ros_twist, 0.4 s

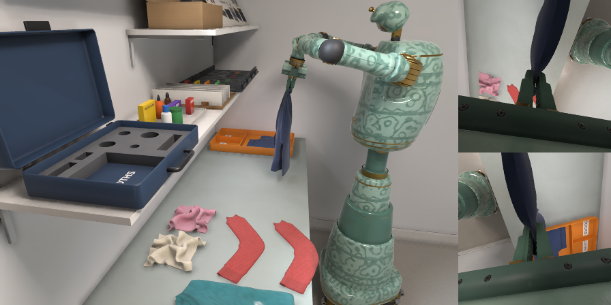R 465 -63 1298, 20 6 -98, 98 2 20, 8. L 463 66 1301, 19 -5 -98, -98 -1 -19, 7. Base. Camera 432 1607 1606, 19 -91 -38, -98 -20 0

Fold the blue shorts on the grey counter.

right_twist: {linear: {x: 0.000, y: 0.000, z: 0.000}, angular: {x: 0.00, y: 0.00, z: 0.00}}
right_gripper: {position: 0.005}
left_twist: {linear: {x: 0.000, y: 0.000, z: 0.000}, angular: {x: 0.00, y: 0.00, z: 0.00}}
left_gripper: {position: 0.006}
cmd_vel: {linear: {x: 0.000, y: 0.000}, angular: {z: 0.000}}
